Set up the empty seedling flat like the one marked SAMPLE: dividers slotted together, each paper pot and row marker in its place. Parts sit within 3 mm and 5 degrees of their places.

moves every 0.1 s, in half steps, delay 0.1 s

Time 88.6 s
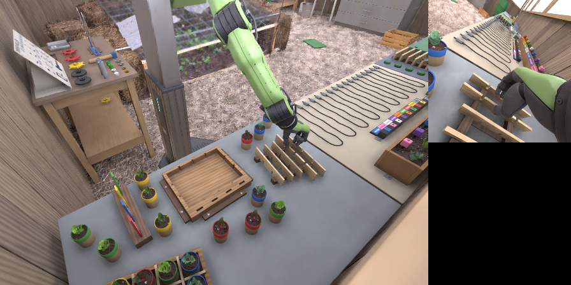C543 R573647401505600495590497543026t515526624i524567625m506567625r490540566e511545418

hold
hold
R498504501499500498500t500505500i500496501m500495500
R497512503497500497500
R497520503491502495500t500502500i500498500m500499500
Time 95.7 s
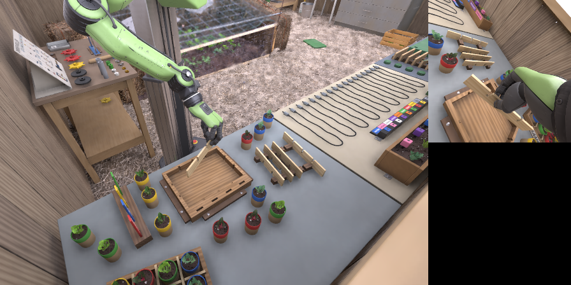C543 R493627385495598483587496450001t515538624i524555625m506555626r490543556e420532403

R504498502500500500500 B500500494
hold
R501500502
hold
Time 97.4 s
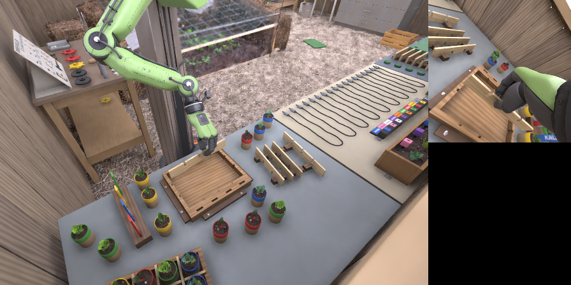C543 R490636382489598483560492420001t515538624i524555625m506555626r490543556e412561422

hold
hold
hold
R500504500
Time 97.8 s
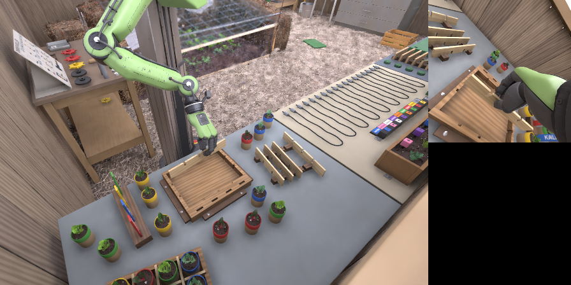C543 R490636382489598483559492420001t515538624i524555625m506555626r490543556e413561422

R500518500t502512496i499494498m499493496e500520500
R500532500e502534499
R500538500e500538497
R500532500e500532497
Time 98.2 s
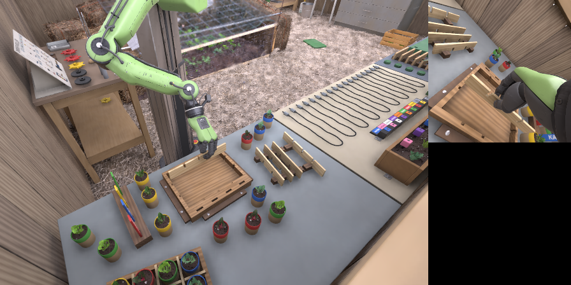C543 R490641382489598483559492420001t515538624i524555625m506554625r490543556e413565422

R501516502m500495497e500520497
hold
hold
R500500500
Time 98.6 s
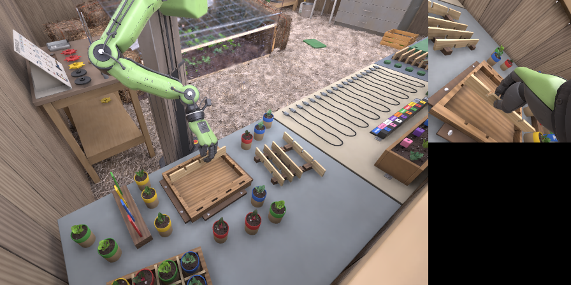C543 R490644382489598482559492420001t515538624i524555625m506555625r490543556e413569422

hold
hold
R500506500
R502514499
R502516499502500499500
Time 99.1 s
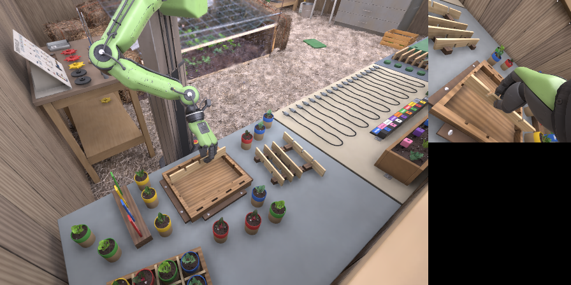C543 R490645381489598483559492420001t515538624i524555625m506555625r490543556e413570422

R502512499
R500506500
R498502504
R497502505
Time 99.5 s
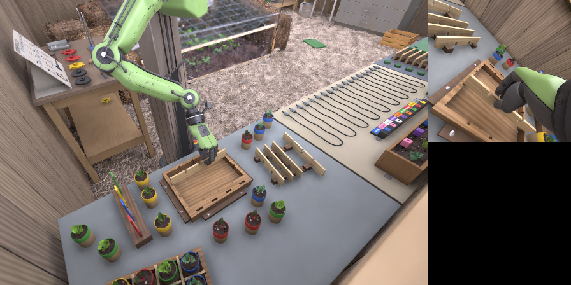C543 R490647381490598484559493420001t515538624i524555625m506555625r490543556e413572424

R495502504501500502500
R496502501
R496504498
R499504496
